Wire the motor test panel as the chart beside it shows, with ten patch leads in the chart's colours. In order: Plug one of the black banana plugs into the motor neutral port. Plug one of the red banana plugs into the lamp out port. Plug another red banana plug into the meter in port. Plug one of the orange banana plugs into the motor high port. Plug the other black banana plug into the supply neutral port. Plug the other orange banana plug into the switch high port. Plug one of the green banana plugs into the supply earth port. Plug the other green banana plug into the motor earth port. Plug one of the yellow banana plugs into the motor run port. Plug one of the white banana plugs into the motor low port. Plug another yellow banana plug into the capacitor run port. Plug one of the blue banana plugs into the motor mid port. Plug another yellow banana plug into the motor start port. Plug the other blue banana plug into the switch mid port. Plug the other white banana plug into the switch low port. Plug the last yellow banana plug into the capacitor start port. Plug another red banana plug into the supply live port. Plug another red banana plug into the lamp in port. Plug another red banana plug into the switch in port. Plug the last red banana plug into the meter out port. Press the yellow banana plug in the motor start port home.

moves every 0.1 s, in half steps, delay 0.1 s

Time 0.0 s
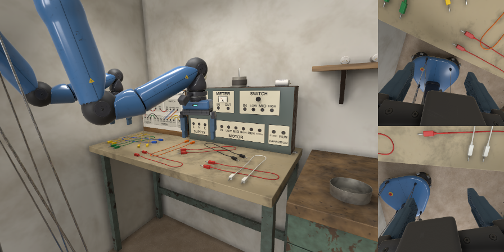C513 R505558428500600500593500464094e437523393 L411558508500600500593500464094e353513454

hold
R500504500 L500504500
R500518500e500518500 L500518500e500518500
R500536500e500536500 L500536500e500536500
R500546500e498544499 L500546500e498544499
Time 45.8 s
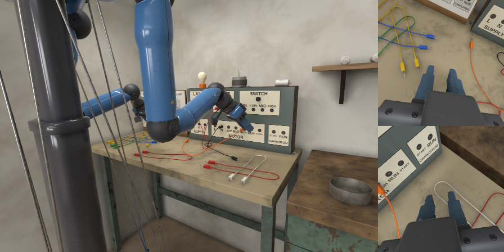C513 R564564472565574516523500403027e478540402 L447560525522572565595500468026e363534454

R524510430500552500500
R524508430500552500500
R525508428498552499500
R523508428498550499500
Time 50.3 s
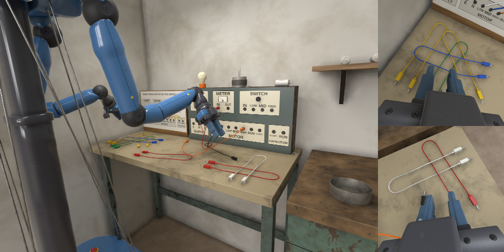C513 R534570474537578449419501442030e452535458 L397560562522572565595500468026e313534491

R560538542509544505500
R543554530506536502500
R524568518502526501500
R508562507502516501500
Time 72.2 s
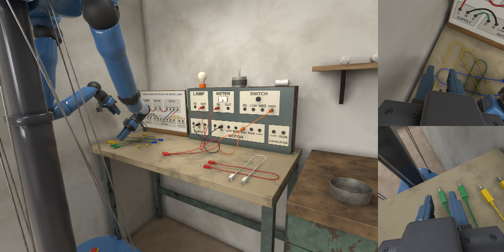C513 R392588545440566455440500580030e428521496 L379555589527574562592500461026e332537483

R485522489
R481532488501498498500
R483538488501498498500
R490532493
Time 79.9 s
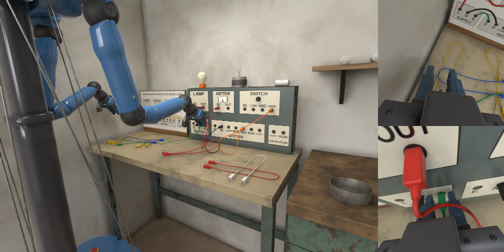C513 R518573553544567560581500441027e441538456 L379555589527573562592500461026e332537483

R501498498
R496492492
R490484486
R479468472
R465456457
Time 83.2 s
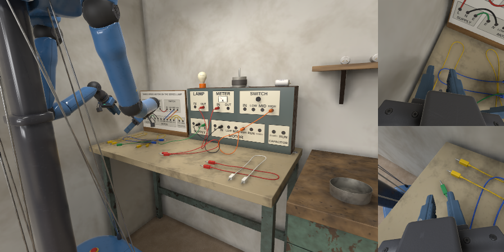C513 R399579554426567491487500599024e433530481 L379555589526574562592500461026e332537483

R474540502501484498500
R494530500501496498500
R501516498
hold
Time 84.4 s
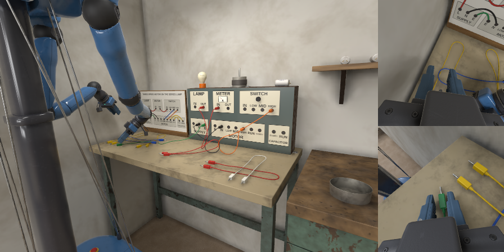C513 R389595554429567477469500595024e429521496 L379555589527573562592500461026e332537483

R499512497
hold
hold
hold
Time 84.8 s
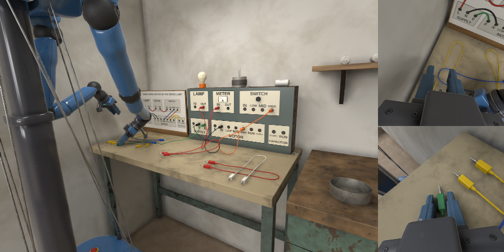C513 R388597554430567476468500595017e429519499 L379555589527574562592500461026e332537483

hold
R500498500
R500486500
R502470501500502500500
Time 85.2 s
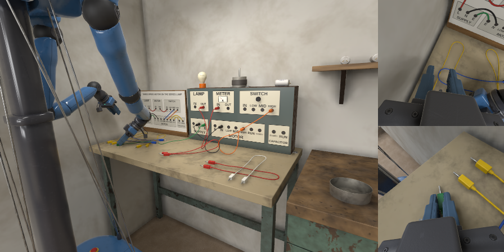C513 R388596554430567476468500595012e429520497 L379555589527574562592500461026e332537483

R504448499500504500500
R514430494500510500500
R540438486500524500500
R566458477499540502500
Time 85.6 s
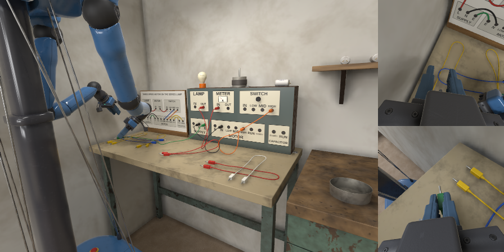C513 R391585554429568481474500597012e430526489 L379555589527574562592500461026e332537483

R579474470499548502500
R583484470499552502500
R584488472499552502500
R584490474500552500500
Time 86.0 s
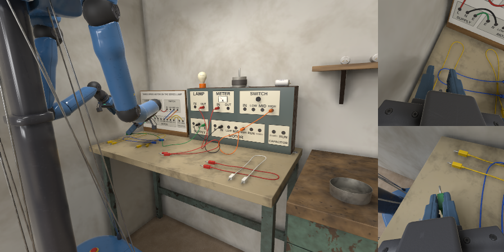C513 R408579547426567508511500599012e434536467 L379555589527573562592500461026e332537483

R582490474500552500500
R582490474500552500500
R584490472500552500500
R584490472500552500500
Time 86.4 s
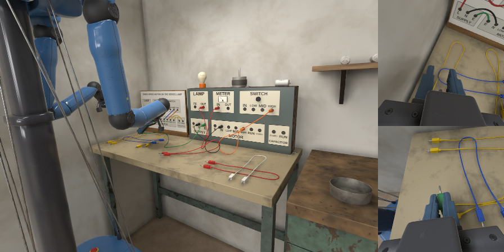C513 R427577541435567537549500587012e432539449 L379555589527573562592500461026e332537483

R584490472500552500500
R584490474500552500500
R584490474500552500500
R586490473500552500500
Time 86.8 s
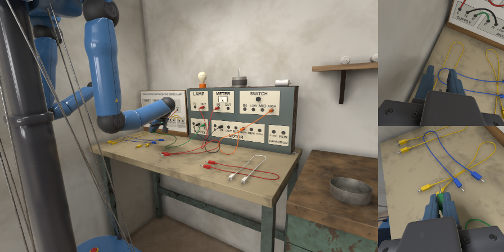C513 R446574535454567559579501561012e426540437 L379555589527573562592500461026e332537483

R586490473498552499500
R584490472499552497500
R584490472501552498500
R586490475500552500500
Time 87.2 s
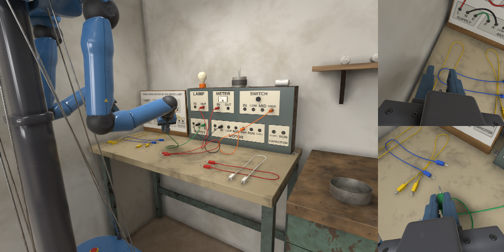C513 R465572529481567572597500525012e420539431 L379555589527573562592500461026e332537483

R586490473500552500500
R586490473501552498500
R586490473498552499500
R586490473498552499500
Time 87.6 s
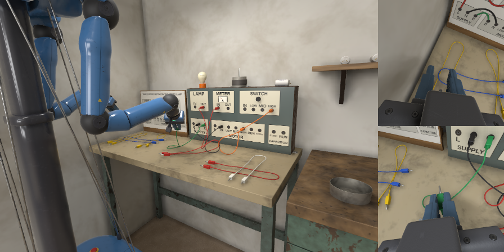C513 R484569523510567574599501486012e415538430 L379555589527573562592500461026e332537483

R589490476501554498500
R591492483500552500500
R591500510500542500500
R590506541498530499500
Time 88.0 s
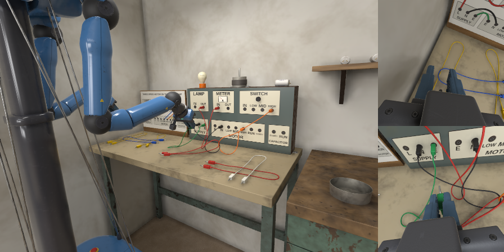C513 R503567518537567564586501449012e417539432 L379555589527573562592500461026e332537483

R579512563498516499500
R565516573
R557518564
R552516546
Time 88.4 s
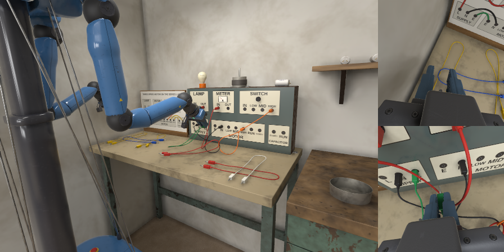C513 R520570532544567560580500440012e432540444 L379555589527574562592500461026e332537483

R538512527
R524508510
R512504502
hold
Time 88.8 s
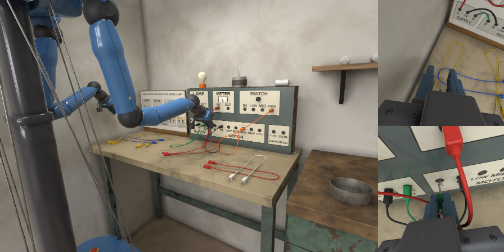C513 R528573537544567560580500440012e441538451 L379555589527574562592500461026e332537483

hold
R503498505
R507500511
R512500514
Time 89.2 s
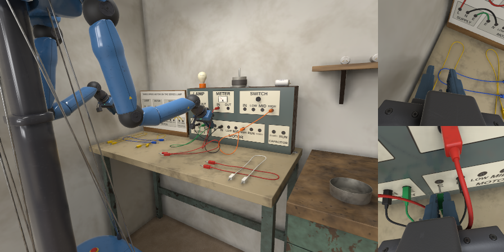C513 R528573538544567560580500440012e441538451 L379555589527573562592500461026e332537483

R512500516
R511500518
R511498518
R513498519
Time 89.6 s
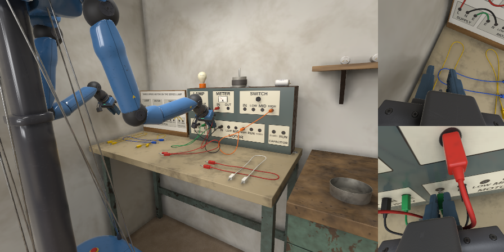C513 R531573541544567560580500440012e444537454 L379555589527573562592500461026e332537483

R514500521501500498500
R518500523
R517498524
hold
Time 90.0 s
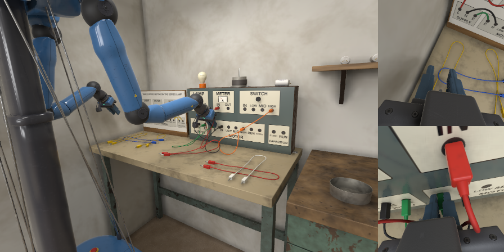C513 R532573543544568559580500440012e447537456 L379555588527573563592500461026e332537483

R517500520
R508500509
R502498501
R500498500
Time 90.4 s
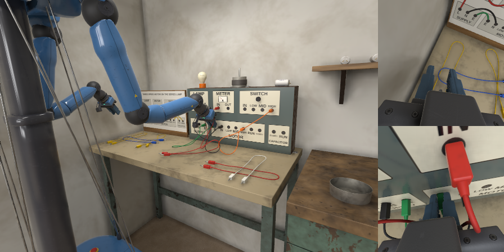C513 R532573543544568559580500440012e446537456 L379555588527573562592500461026e332537483

R499498502
hold
hold
R499498502502500501515 L505502497500508500500
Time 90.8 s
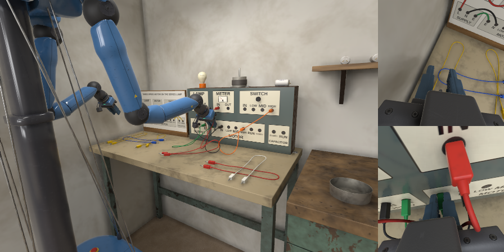C513 R532573543544567559580500440012e446537456 L379555589527573562592500461026e332537483

L513506492500516500500
R495492496 L520510483499528502500
R489484488 L528514477499540502500
R479466472 L532514472500546500500
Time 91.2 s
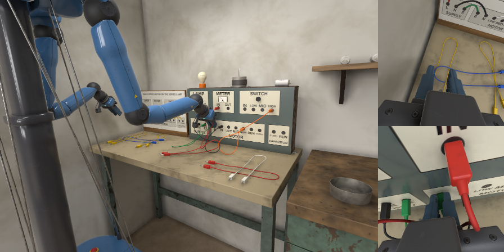C513 R532573543544567559580500440015e446537455 L383557586536574557584501446026e332536482

R468456456 L533514469501548498503
R457456442 L535516469500548500500
R455458431 L536516472500550500500
R466462416497506501500 L538516472498550499500
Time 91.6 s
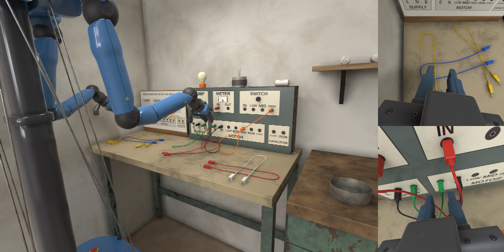C513 R524563532544567560580500440027e439539449 L391560579554574540559501419027e334537482

R481464402497514503500 L538516472498548499500
R494464395496518505500 L536516472500550500500
R499464391494518505500 L536516472500550500500
R502464389494520505500 L536516472499548502500
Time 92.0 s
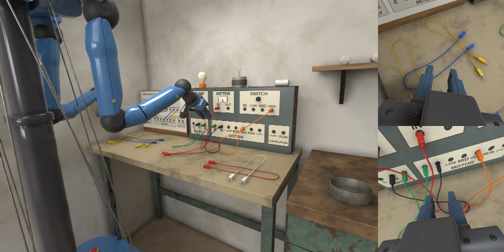C513 R520554510549569553573501432027e428540440 L399564573566574516524500403029e337538488

R503466392494520505500 L536516472499548502500
R502468400494518505500 L534516471500550500500
R503472411496518505500 L536516472500550500503
R502480434497514503500 L536516472500548500500
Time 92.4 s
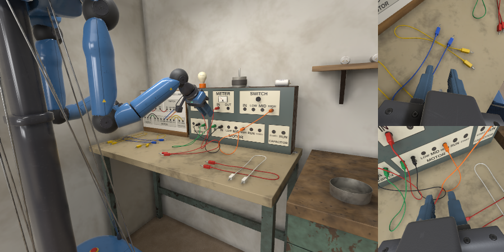C513 R520546487553573544563501423027e422540438 L408568567567574491486500401029e339540498

R502488461497508503500 L536516472500548500500
R502494482 L536514472500550500500
L536514472499550502504
R501502498 L536516472499548502500
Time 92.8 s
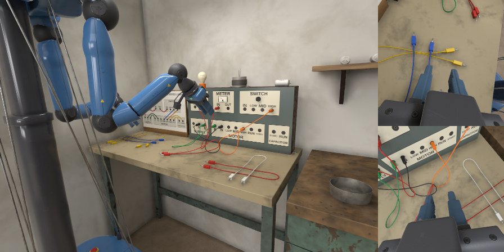C513 R520544479554574540559501419027e421539439 L416571560558574467450501414033e344540509

L536516474500548500500
R500500500 L534516473500548500500
L534516471500548500500
L536518472500548500500
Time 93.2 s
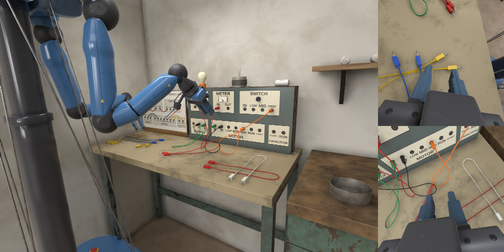C513 R520544479554574540559501419027e421539439 L424575554541574447421500438033e352538519

L536524474500548500500
L531536476500542500500
L523544482500532500500
L512540489500516500500
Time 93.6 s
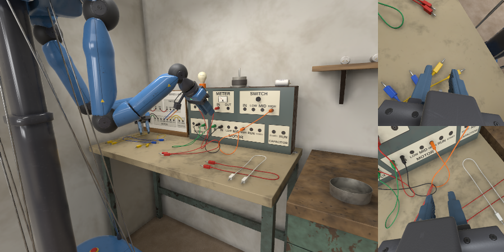C513 R521544479554574540559501419027e421539439 L431582548521574436405500469033e363534527

L503530497502504501500
hold
L497504501
hold
